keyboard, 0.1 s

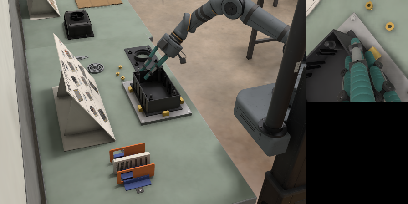R -14 937 1411, -63 75 -22, -32 1 95, 28. Base. Camera 998, 1 61 79, 100 -2 0

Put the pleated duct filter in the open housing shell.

> r11
